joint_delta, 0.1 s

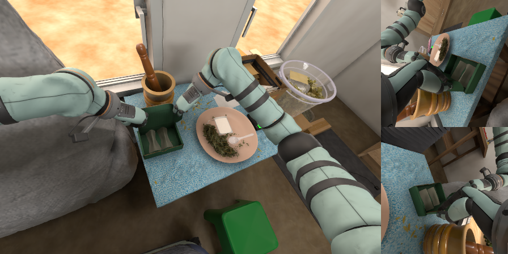R joints 71 45 -24 89 122 -107 -47, 625 -133 113, 23 12 -97, -47 88 0, 0, tips 12 32 104, 15 42 105, 6 38 53. L joints 107 53 -83 99 106 -45 -27, 604 1 112, 26 -3 -97, 16 99 1, 0, tips 15 -33 105, 14 -43 105, 6 -38 53. Torso joints 7. Base. Head -17 30. Camera 343 -27 535, 46 -26 -85, -25 -95 15

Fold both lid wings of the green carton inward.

R471503513550429565566500t504511496i501493497m500500500 L526504462536368535693500t498489496i501508497m500500500 B500500500
